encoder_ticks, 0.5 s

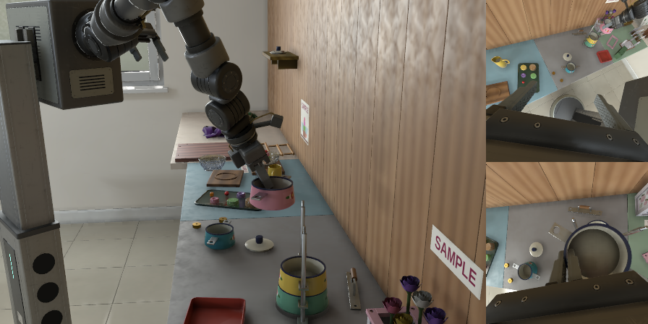R joints 25 116 -87 124 0 -12 -66, 251 -623 281, 46 -9 -88, -39 -92 -11, 5. L joints 131 22 -101 144 -35 -3 -33, 323 -10 532, 10 -61 -78, -96 -27 8, 110. Torso joints 928. Base. Camera -499 -1435 659, 62 74 -28, 76 -65 -2
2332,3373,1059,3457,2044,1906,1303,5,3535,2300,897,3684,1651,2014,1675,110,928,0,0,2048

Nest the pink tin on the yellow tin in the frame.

2309,3341,1091,3257,2044,2174,1116,0,3535,2300,896,3684,1651,2014,1675,110,928,0,0,2048
